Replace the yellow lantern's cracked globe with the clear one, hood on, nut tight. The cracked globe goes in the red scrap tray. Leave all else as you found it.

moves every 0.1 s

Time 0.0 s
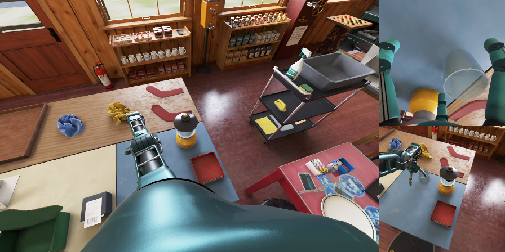C554 R435693342500600500470500595148t500416653i573542653m427542653e460611306

hold
R500498500e500498500
R500493500e500493500
R500489500e500489500
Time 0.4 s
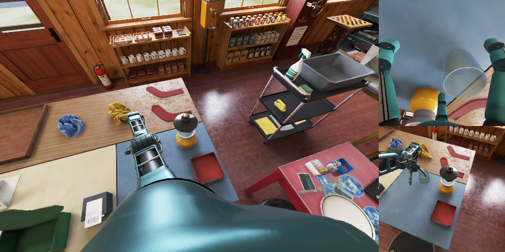C554 R435692342500600500470500595148t500416653i573542653m427542653e460611306

R500492500e500491500
Re500497500
hold
hold
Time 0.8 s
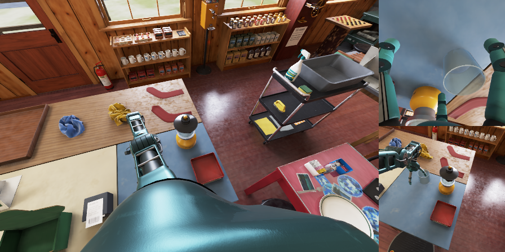C554 R435692343500600500470500595148t500416653i573542653m427542653e460610306

hold
R500498503501499500500t500505500i495497500m505497500
R499496507502497501500t500511500i491495500m509495500
R499492516505493502500t500511500i490494500m510494500
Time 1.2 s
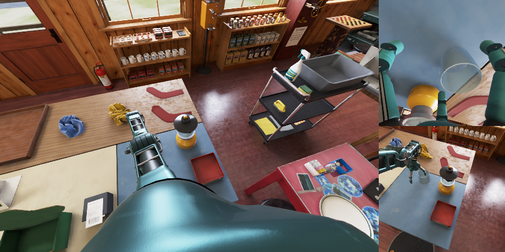C554 R435692344499600501468498595139t500422653i567539653m433539653e460610306

R500488523508490502500t500509500i491495500m509495500
R501484529510488502500t500506500i491495500m509495500
R503482531510486502500t500505500i491495500m509495500
R504479533510485501500t500505500i491495500m509495500
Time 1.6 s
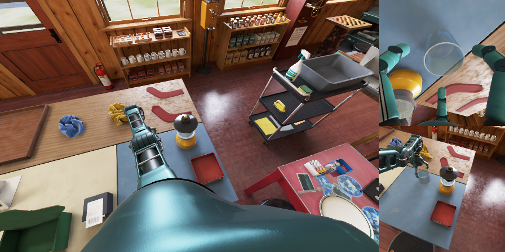C554 R436684358494599516450483585112t500433653i554531653m446531653e461610307

R506478533510484501500t500507500i491495500m509495500
R508476532510484500500t500508500i491495500m509495500
R511475531509484499500t500508500i490494500m510494500
R514473530508484497500t500508500i490494500m510494500
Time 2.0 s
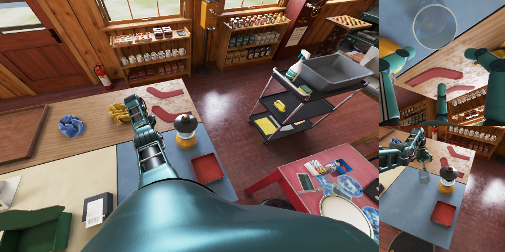C554 R440673372489596527431473567088t500442653i543525653m457525653e463608309

R517473528508484496500t500508500i490494500m510494500
R520473525506484496500t500508500i489494500m511494500
R524472523505484495500t500509500i489494500m511494500
R528471521504483493500t500512500i494496500m506496500
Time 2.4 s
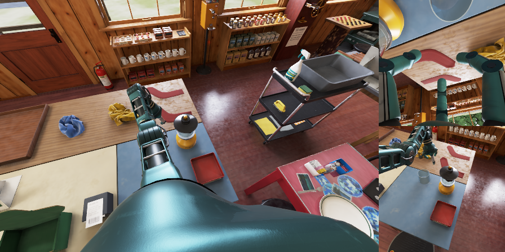C554 R448663382488594532417473548065t500452653i532519653m468519653e466607311

R532474517501483492500t500512500i495497500m505497500
R535475512499484492500t500513500i496498500m504498500
R538476509497485492500t500504499i493496498m507496498
R540480504495485492500t500513495i481489492m519489492
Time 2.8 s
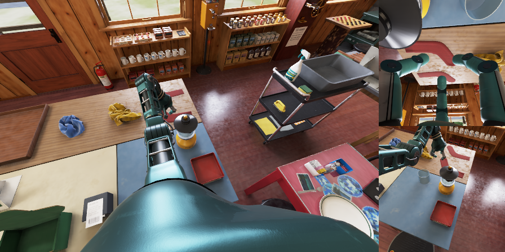C554 R465650388492596527404485524043t500466652i524514652m476514652e472605314

R541483500493485492500t500502500i499499500m501499500
R541487496491486492500t500509498i493496497m507496497
R539488493490487493500t500498502i510506503m490506503
R535492490489488495500
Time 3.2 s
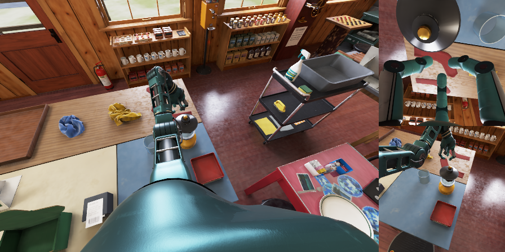C554 R483645385498599512400497504034t500472651i521512650m479512650e479605317

R530495489489490496500
R522498491491493497500i503502501m497502501
R514499494494495499500
R506500497
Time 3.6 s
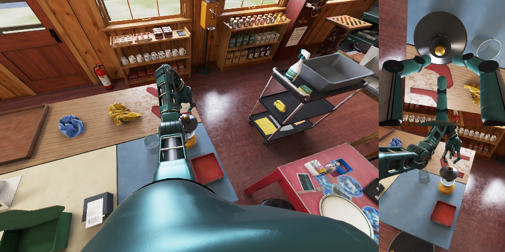C554 R491644381500600501400500495043t500470652i526515652m474515652e483605317

R502500499499499500500
hold
hold
hold
B497500500
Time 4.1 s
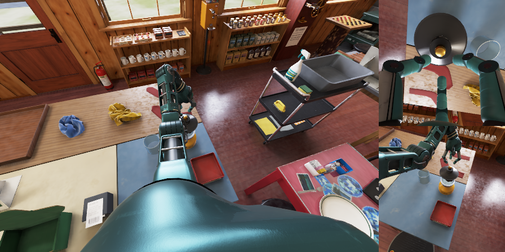C554 R492644381500600500400500494044t500470652i526515652m474515652e484605318

B494500500
B495500500
hold
hold
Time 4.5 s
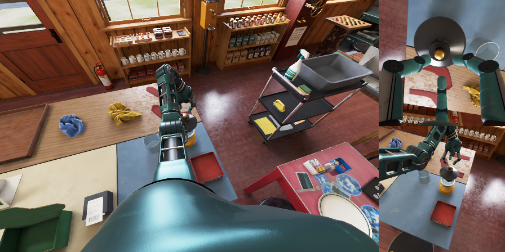C554 R492644381500600500400500494044t500470652i526515652m474515652e483605318

hold
hold
hold
hold
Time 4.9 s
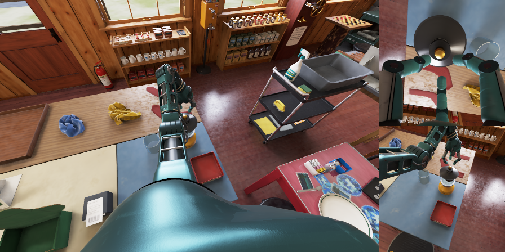C554 R492644381500600500400500494044t500470652i526515652m474515652e484605317

R502504498500506500500t500501500
R502509499500512500500t500502499i498499499m502499499
R502512501500514500500t500509497i488493496m512493496
R502513502500515500500t500501500i499499500m501499500
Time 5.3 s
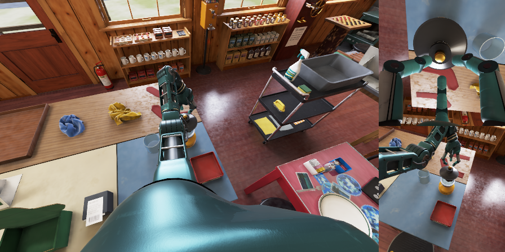C554 R492647381500600500400500508036t500473651i523513651m477513651e484603319

R503513501500516500500t500508498i491495497m509495497
R502513499500516500500t500497502i504503502m496503502
R501513499500516500500
R501513500500515500500t500495502
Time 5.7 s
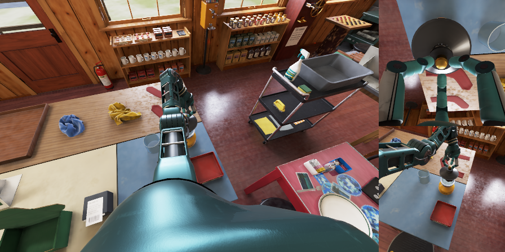C554 R493653381500600500405500532034t500474652i522513651m478513651e485598321

R500510501500512500500
R500507501500508500500
R500503500
R500501500500501500500
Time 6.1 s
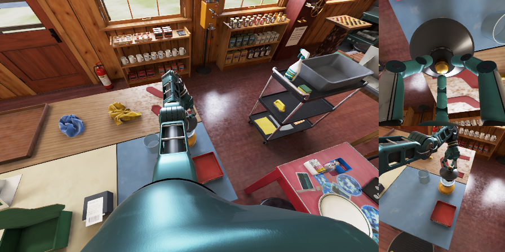C554 R493656381500600500410500544038t500472653i524514652m476514652e485593324

R500500499
hold
hold
Rt500503500i498499501m502499501
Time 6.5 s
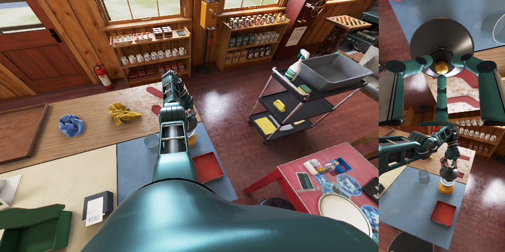C554 R493656381500600500410500544038t500473653i524514652m476514652e485593324

R500501500t500509500i494496501m506496501
R500501500500499500500t500511500i490494500m510494500
Rt500509497i489494495m511494495
Rt500519490i476486485m524486485
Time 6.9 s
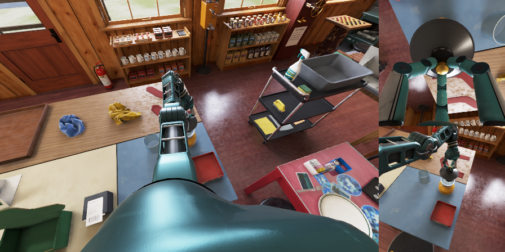C554 R493657381500600500410500543021t500481652i516510652m484509652e485593324

Rt500524485i472484479m528484479
R499500500500499500500t500527484i469482476m532482476
R499500500t500529482i466480472m534480472
R499503500t500529482i465480471m534480472
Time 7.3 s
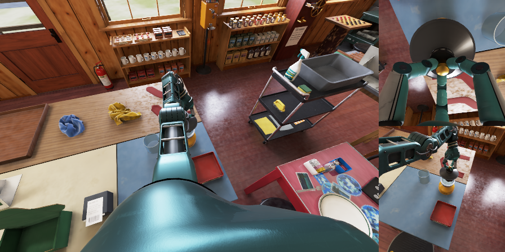C554 R493657381500600500409501542018t500483651i516509651m485509651e485593324

R499505500501499500500
R499506500500496500500
R499506500500492501500
R499506500499488501500
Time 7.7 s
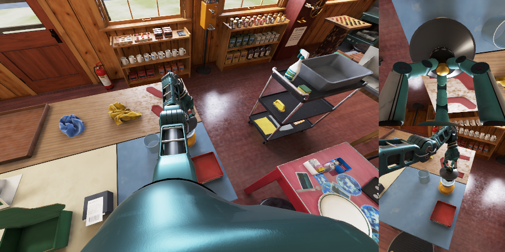C554 R493658382500600501407500537017t500484651i516509651m485508651e485595323

R499506500499485500500
R499506499500483500500
R499505499500482500500
R499505499499488500500
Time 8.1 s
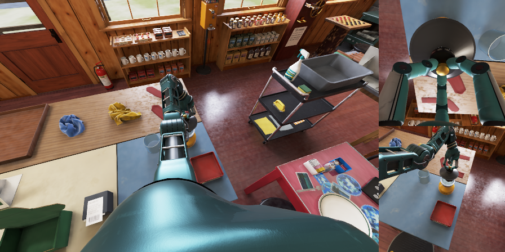C554 R493658382500600500401500512017t500484651i516509651m486508650e485603319

hold
hold
R499506499500478500500
R499506499500457500500
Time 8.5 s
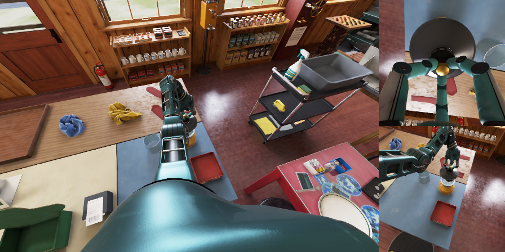C554 R493658382500600500400500499017t500484651i516509651m486508650e484607317

R499505499500449500500
R499505499499449500500
R499505499499449500500
R500505498500448500500
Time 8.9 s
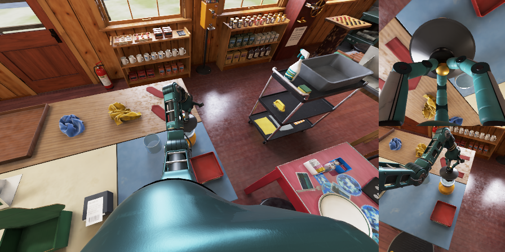C554 R493658382500600500435500424017t500484651i516509651m486508650e487620307

R500505498500448501500
R500504499500452500500
R501504499500470500500
R501504499500489501500
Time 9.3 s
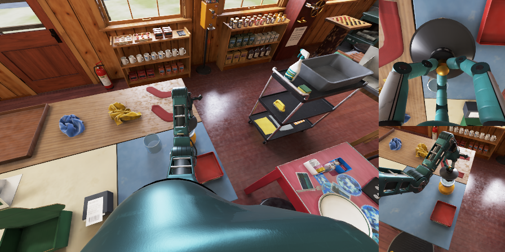C554 R493657382500600501484501401017t500484651i516509651m486508650e492624303

hold
hold
R501501499t500522487i472483480m527485481
R501498499t500508496i489494495m510494495
R501498499499501500500t500499500i500500501m500500501
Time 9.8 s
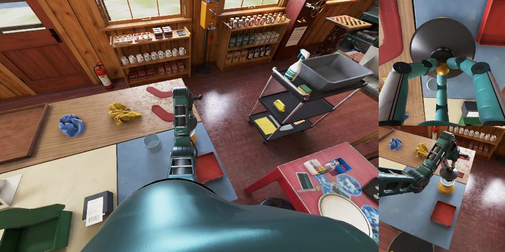C554 R493657381500600500484500401018t500483651i516509651m485509651e493624302

R501497499500503500500t500499500i501500500m499500500
R500498499500511500500t500499499i501501499m499500499
R500499499500522500500t500499499i501501499m499500499
R500499500500537500500t500499499i502501499m499501499
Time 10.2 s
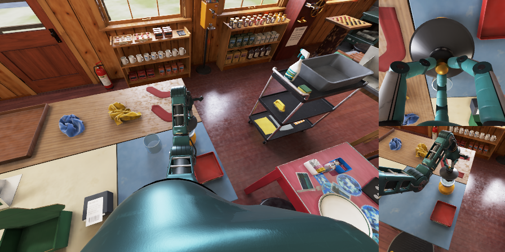C554 R493657381499600500473500404024t500480651i518510651m483510652e491624303

R500500500500549500500
R500500500500554499500i501500500
R499500500499555499500
R499500501499556500500
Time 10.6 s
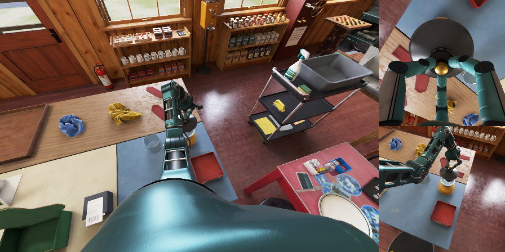C554 R493657381499600500416500446027t500479651i519511651m481511651e486616310

R500500501500554500500
R500499500500549499500
R500499500500543499500
R500499500500535500500t500499500
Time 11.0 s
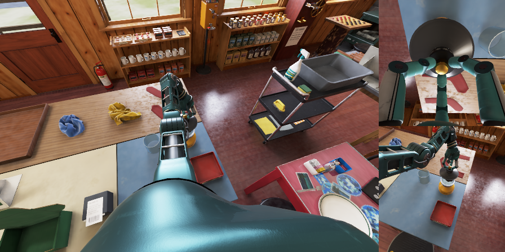C554 R493657381500600500404500527027t500479650i519511651m482511651e485600320

R500500500500520500500
hold
Rt500499501i501501501m499501501
Rt500498501m498501501
Rt500500501i499500501m500500501
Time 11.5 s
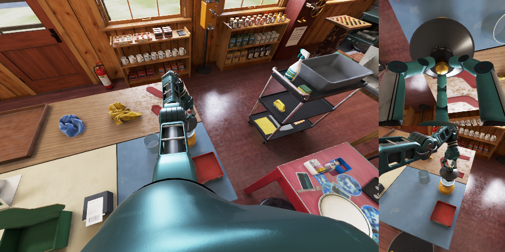C554 R493657381500600500410500544028t500477651i520512651m481511651e485593324

Rt500502501i497498501m502499501
Rt500503501m503498501
R500501500500499500500t500504500i496498500m503498500
R500502500500496500500t500504498i494496497m506497497
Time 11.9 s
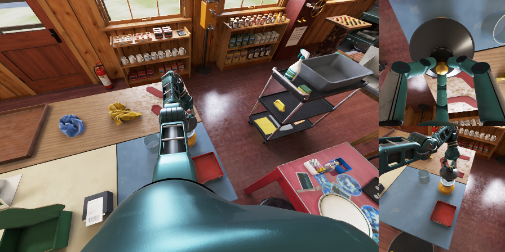C554 R493657381500600500409500543023t500480652i517510653m483510652e485593323

R500501500500487500500t500512494i484491491m515491491
R500500500500475500500t500513494i482489490m517490490
R500500500500460500500t500513494i482490490m517490491
R500500500500449500500t500513494m517490490
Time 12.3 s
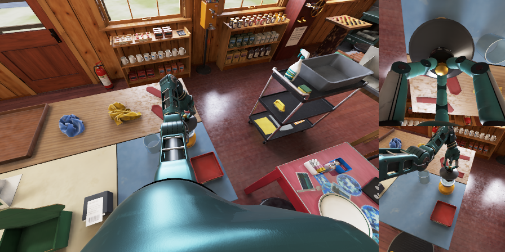C554 R493657381500600500400500498019t500482651i516509651m485509651e485605317

R500500500501445500500t500515493i480488488m519489489
R500500500501445500500t500516492i478487486m521488487
R500500500500445500500t500518491i476486484m523486485
R500500500500444500500
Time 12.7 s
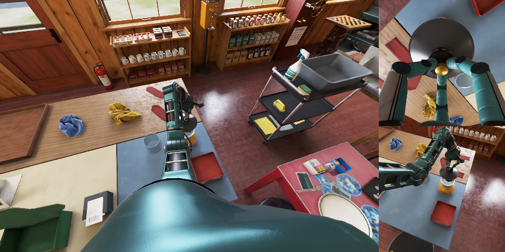C554 R493657381500600499434499425019t500482651i515509651m485509651e487620307

R500500500500444500500t500517491i477487485
R500499500501451500500m522487486
R500499500501472500500
hold
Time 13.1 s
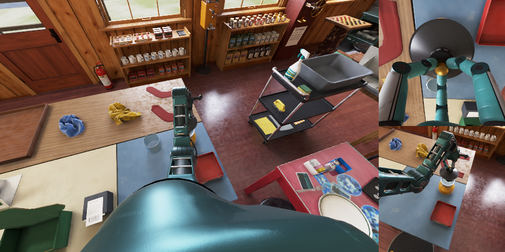C554 R493657381501600500485500401019t500482651i515509651m485509651e492624303

Rt500513494i482490490m518490490
Rt500510496i485491492m515491492
hold
Rt500510496i486492493m514492493
Rt500505498i493496497m506496497
Rt500500499i500500499m500500499
R500499500500508500500t500499500i501500500m499500500
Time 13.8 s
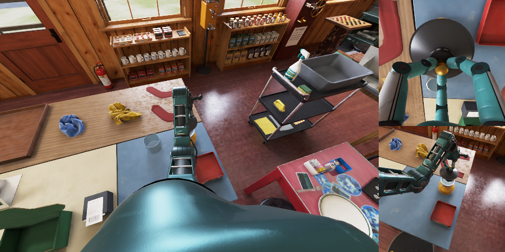C554 R493657381500600500484500401021t500481652i516510652m484509652e492624303

R500498500500519500500t500498500i501501500m499501500
R499498500500533500500t500498500i501501500m499501500
R499500500500546500500t500497500i502501500m498501500
R500501500500553500500m499501499
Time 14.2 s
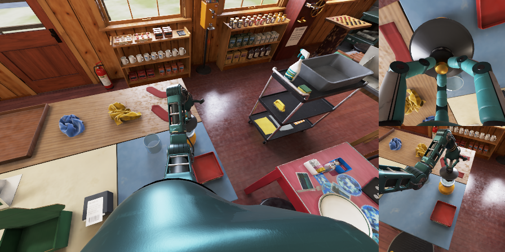C554 R493657381500600500441500419026t500478652i518511652m482511652e489622305

R500500500500556500500t500499500i502501500m498501500
R500500501499556500500t500499500i502501500m498501500
R500500501499555499500t500499500i502501500
R500499500500550499500t500498501m498501501
